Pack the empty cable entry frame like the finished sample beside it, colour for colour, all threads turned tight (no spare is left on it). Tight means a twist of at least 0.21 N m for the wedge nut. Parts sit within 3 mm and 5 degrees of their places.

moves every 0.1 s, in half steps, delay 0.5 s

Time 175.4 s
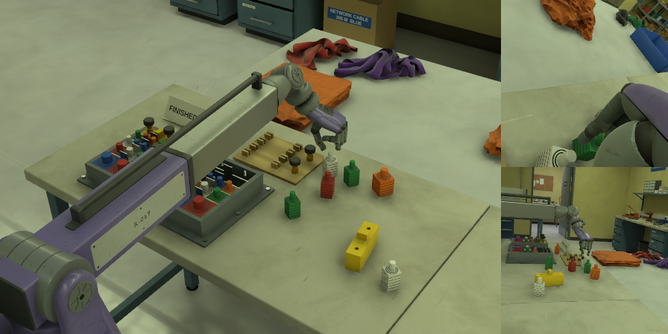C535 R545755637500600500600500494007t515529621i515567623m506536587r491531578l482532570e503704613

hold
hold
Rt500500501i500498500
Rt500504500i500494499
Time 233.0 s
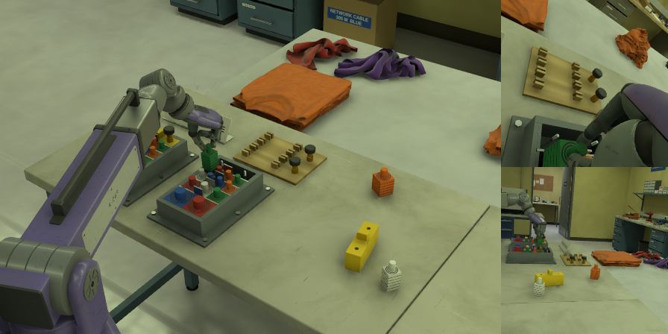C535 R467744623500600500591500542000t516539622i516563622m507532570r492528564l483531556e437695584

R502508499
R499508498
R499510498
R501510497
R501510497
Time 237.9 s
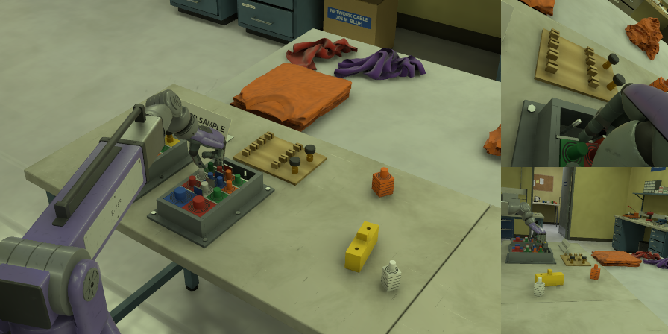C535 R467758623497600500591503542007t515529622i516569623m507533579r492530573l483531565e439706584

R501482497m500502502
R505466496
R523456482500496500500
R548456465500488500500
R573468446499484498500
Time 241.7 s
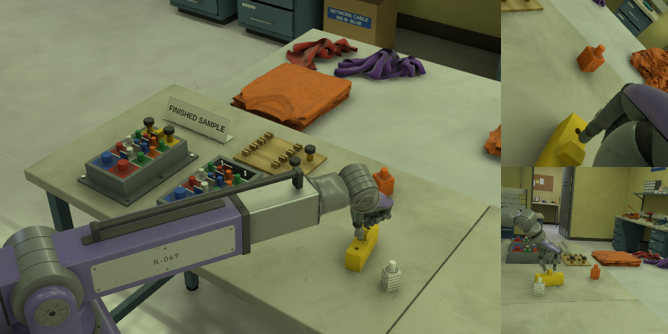C535 R557758558500600500545500589012t515526622i515569623m506537587r491531578l482532570e525707521

Rt500505500i500493499
Rt500505500i500495499
Rt500505500i500499500
Rt500504500i499505501
Rt500504500
Rt500504500
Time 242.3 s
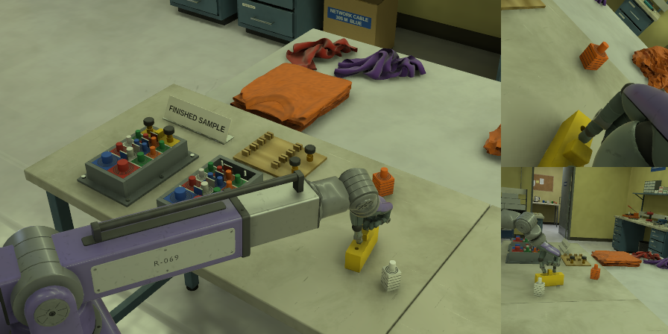C535 R556760558500600500545500589011t515526622i515568623m506537587r491531578l482532570e525709521

R499500498t500504500
Rt500504500
Rt500502499i500495500
R499498498t501506497i502490498m500499497r500499497l501499499
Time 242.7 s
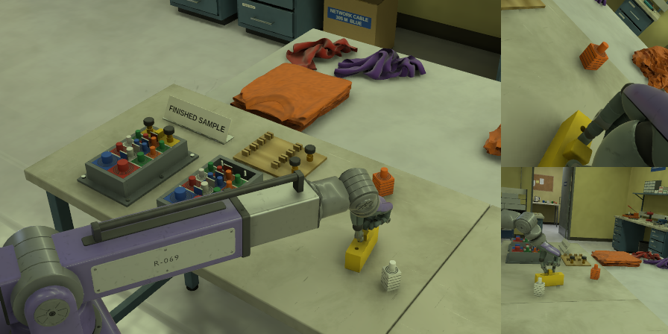C535 R557760558500600500545500589003t515532622i515565623m506537587r491531578l482532570e525709521

Rt501510495i502485497m500498496r500499496l501499496
Rt501512495i502485497m500498496r500499496l502499496
Ri502487497m500498496r500499496l502500496
Rm500498496r500499496l502500496
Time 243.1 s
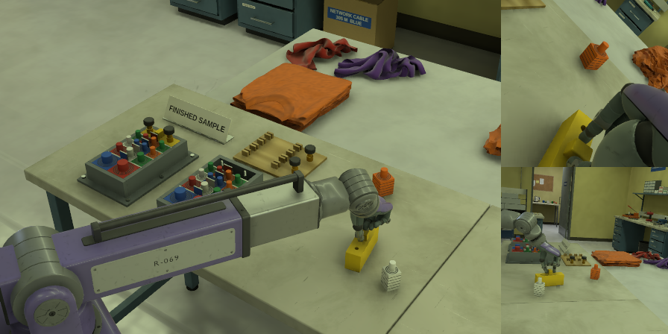C535 R556760558500600500545500589002t515536622i515569623m506537587r491531578l482532570e525709521

Rt502513495i502487497m500499496r500499496l501499496
R499488498m500499496r500499496l501499496
R499472498500502500500m500499496r500499496l500499496
R497450499500510500500m501499496r500499496
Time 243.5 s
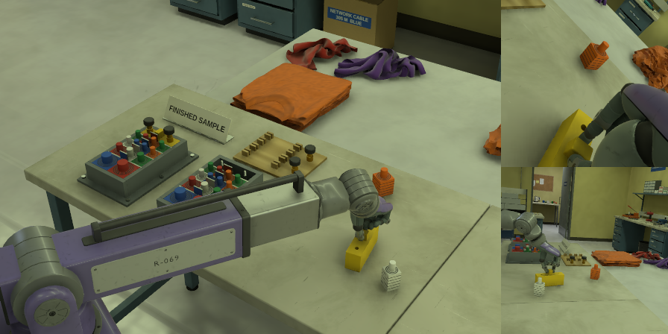C535 R556761558500600500545500589000t515538621i516564622m506535584r492530575l482531567e525709521

R496430502500522500500m501499496r500499496l500500498
R487418510502534499500m500499496r500500496l500501498
R474418520502538499500m500499496r500500496
R457434533500540500500
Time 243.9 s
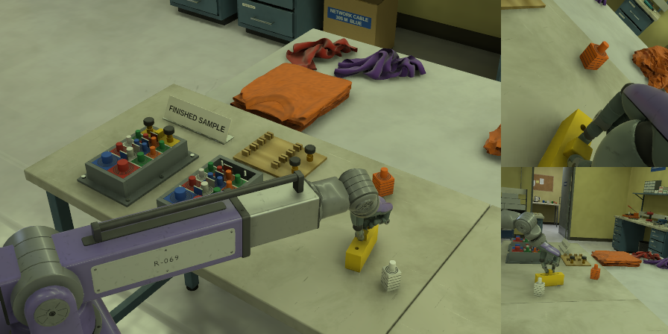C535 R557760558500600500545500589000t515537621i516564622m506533579r492529571l484531562e525709521

R443456545500540500500
R436476555499540498500m500501498r500501498
R433488556500540500500
R431494559500542500500
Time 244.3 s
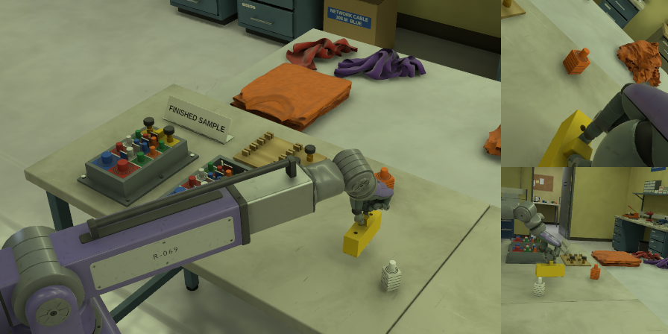C535 R556748559499600500557500582000t515537621i516564622m507532574r492528567l483530558e521699522

R431498557500540500500
R429498558500540500500
R431496557500540500500
R431496559502542499500
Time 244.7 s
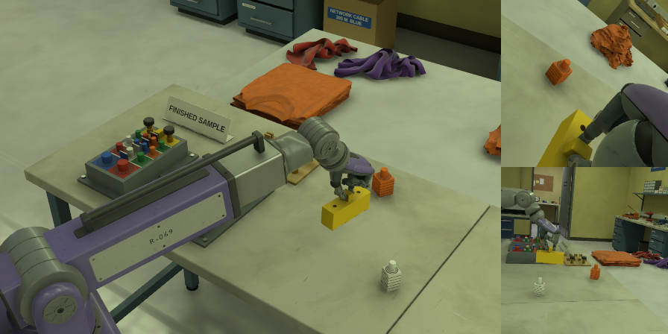C535 R546739568500600500578500563000t516537621i516563622m507532571r492528565l483531557e506691533

R433496558502542499500
R431498557501540502500
R433496556501540502500
R433496556501540502500
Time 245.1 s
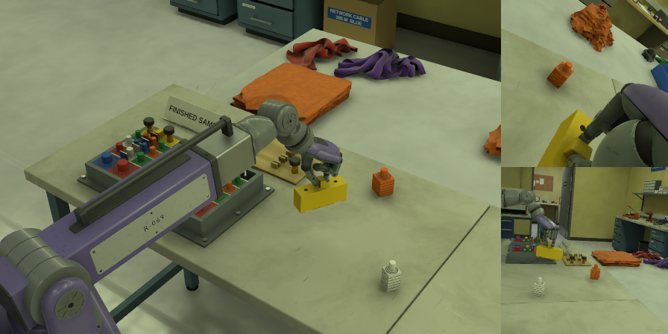C535 R532738580500600500592500538000t516537621i516563622m507533570r492529564l483531557e490691548

R433496556500540500500
R433498556500540500500
R431496557500540500500
R433496556501540502500
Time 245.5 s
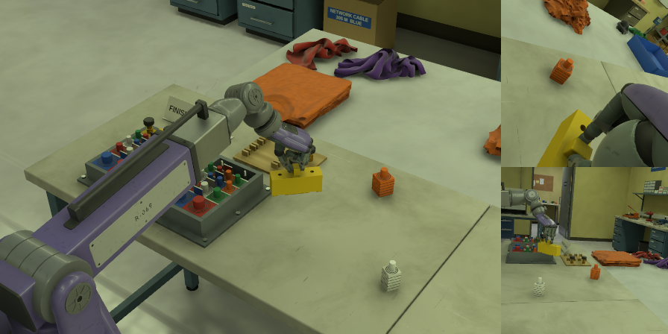C535 R518738592501600500599499510000t516537621i516563622m507533570r492529564l483531557e476691565

R433496558501540502500
R434498556501540502500
R434498556499538503500
R447498544499532503500
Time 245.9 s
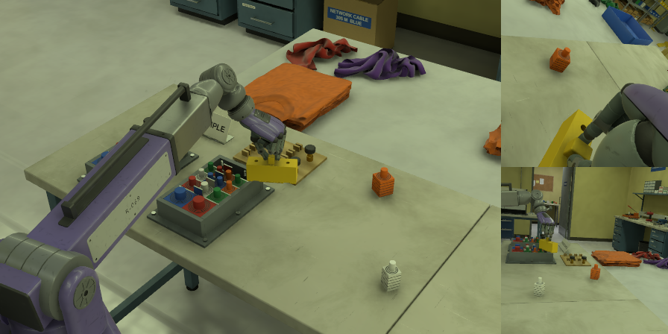C535 R504738605501600500598499481000t516537621i516563622m507533570r492529564l483531557e465691583

R461498531500522500500
R478500516500514500500
hold
R500498500
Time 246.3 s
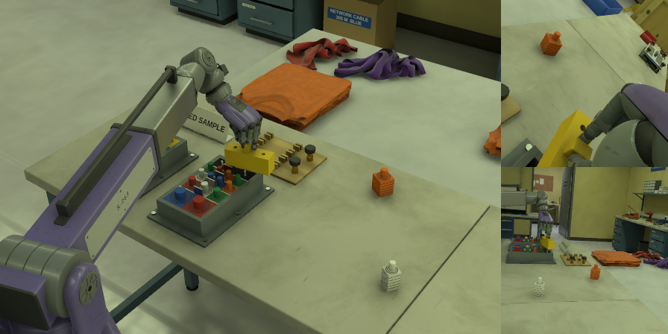C535 R490738617501600500589499454000t516537621i516563622m507533570r492529564l483531557e456691602

R501496497
hold
hold
R499498498
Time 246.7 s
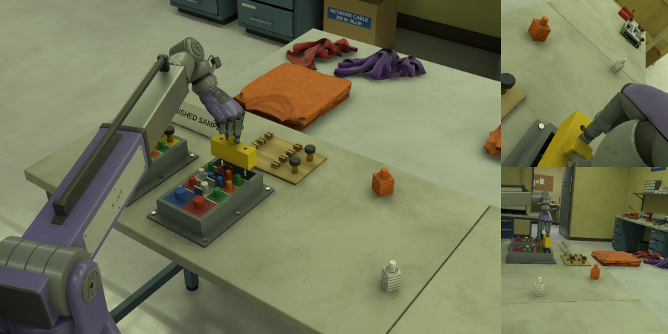C535 R482739625501600500580499439000t516537621i516563622m507533570r492529564l483531557e450691614

R497498499
R497498497
R498500496
R499504498
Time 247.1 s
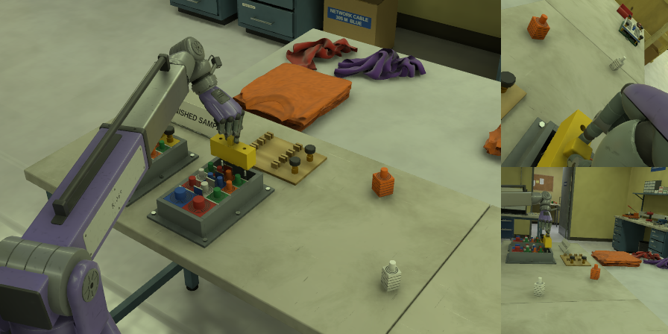C535 R482739625500600500579499439000t516537621i516564622m507533570r492529564l483531557e451691614

R499506498
R499506498
R501506497
R501508497
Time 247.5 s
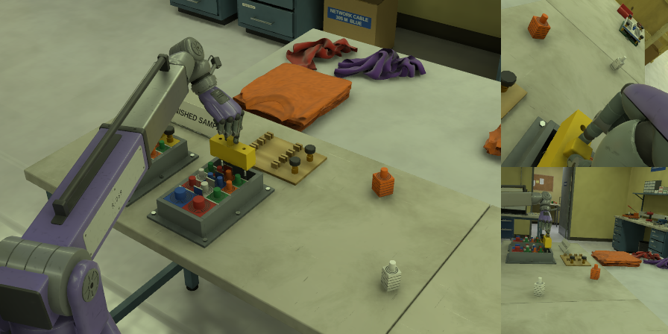C535 R481739625500600500579500439000t516537621i516564622m507533570r492529564l483531557e450691615

R501508497
R498508496
R498508496
R499508498
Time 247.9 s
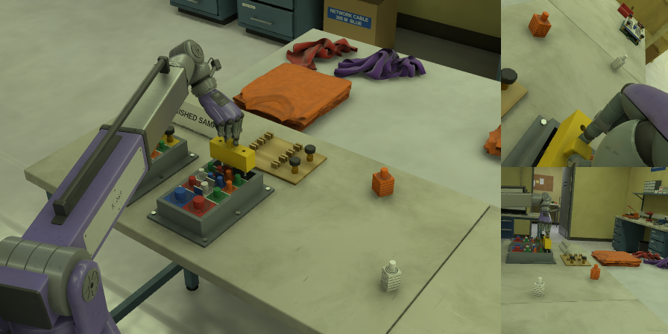C535 R481741625500600500579500439000t516537621i516564622m507533570r492529564l483531557e450693615

R499508498
R499508498
R500508496
R501508497
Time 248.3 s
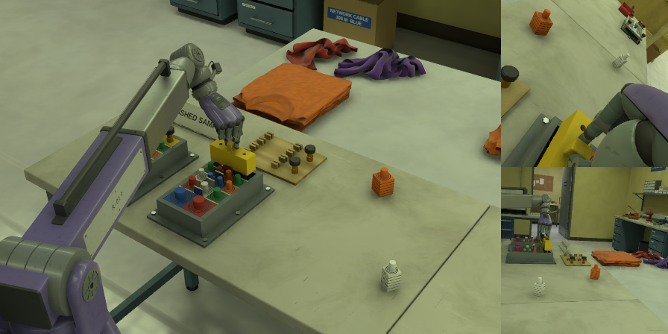C535 R481743625500600500579500439000t516537621i516564622m507533570r492529564l483531557e450695614

R501506497
R499508498
R499508498
R499508498
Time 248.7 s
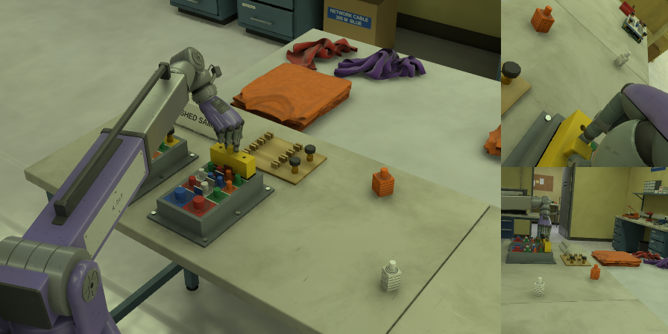C535 R481746625500600500579500439000t516537621i516564622m507533570r492529564l483531557e450697614

R499508498
R498508496
R498508496
R501506497
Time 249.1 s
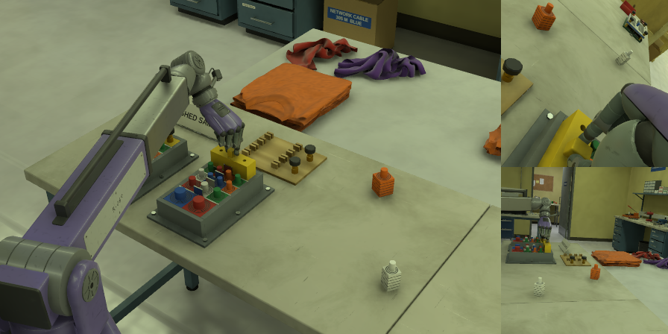C535 R481748625500600500579500439000t516538621i516564622m507533570r492529564l483531557e450699614

R501506497
R501508497
R499508498
R499508498
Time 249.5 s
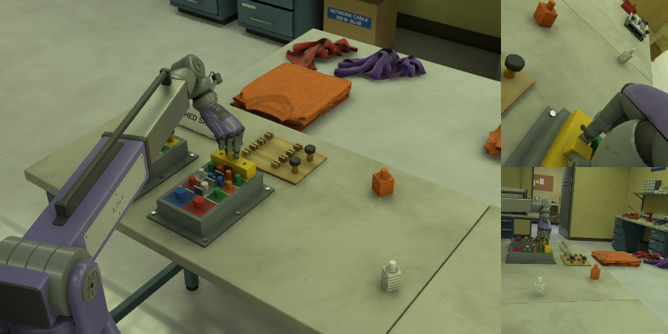C535 R481751625500600500579500439000t516538621i516564622m507533570r492529564l483531557e450701614

R499508498
R499508498
R499508498
R498508496
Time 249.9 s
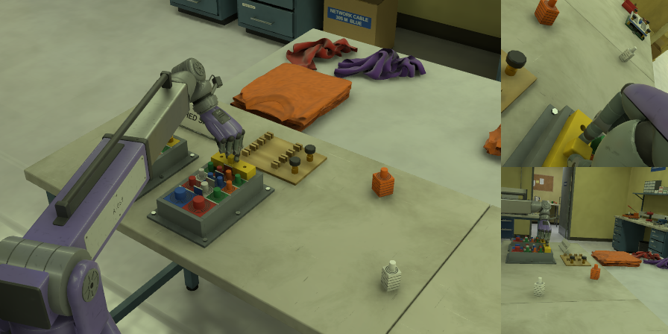C535 R481753625500600500579500439000t516538621i516564622m507533570r492529564l483531557e450703614

R500508496
R501506497
R501506497
R499504498
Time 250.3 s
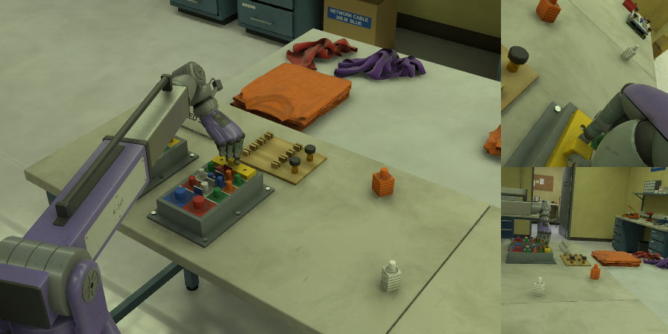C535 R481756625500600500579500439000t516538621i516564622m507533570r492529564l483531557e450705615

hold
hold
R499502498t501506498i501493499
Rt499500500i500501500r500501500
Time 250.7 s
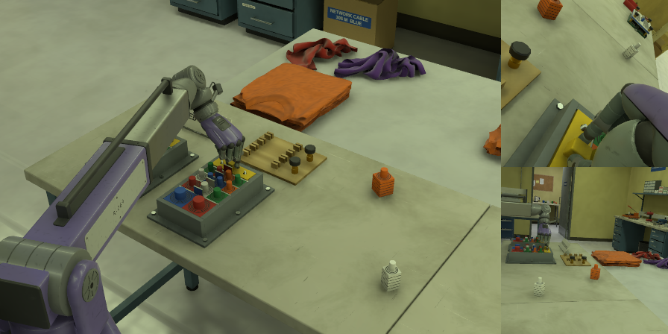C535 R481758625500600500579500439000t516538621i516564622m507533570r492529564l483531557e450707614

Rt500499500r500500499
Rt500499500r500499500
Rt500499500i500501500r500499500
Rt500499500
Rt500496500i499504500r500500499
Rt500497500
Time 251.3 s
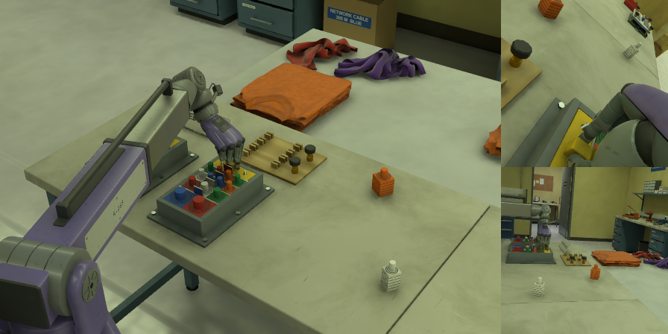C535 R481759625500600500579499439000t516537621i516565623m507533570r492529565l483531557e450708615

Rt500497500i500502500m500500502r500501501l500500501
Rt500496500i500499500m500500506r499501506l500499505
Rm500500509l500500509
Rm499502508r499500503l500500506
Rt500498501i500499500m499501505r500500505
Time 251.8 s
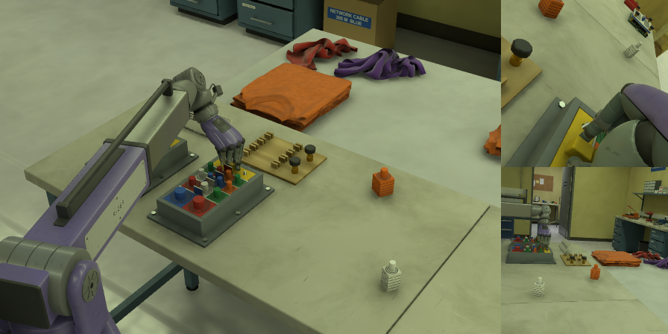C535 R481759625500600500579500439001t515534621i515567623m507533570r492528565l483531557e450708615

Rm500501503r500500504l500501502
Rm500501503r500501503l500501502
R501494497m500501503r499502504l500502506
R501480497m500501503l500501506
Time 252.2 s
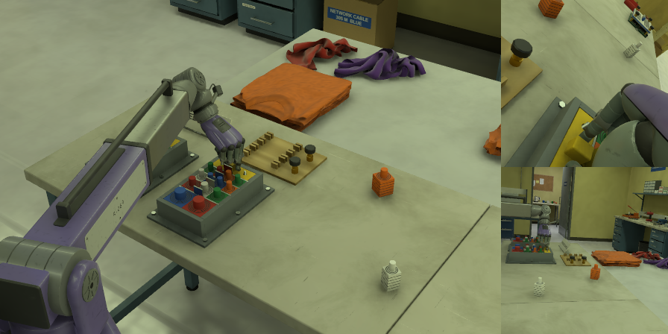C535 R481759625500600500579500439005t515530621i515567623m507533577r492529571l483530563e450708615

R501466497500498500500m500502505l500501502
R504458498500488500500l500500502
R509458501500476500500
R519466503500468500500
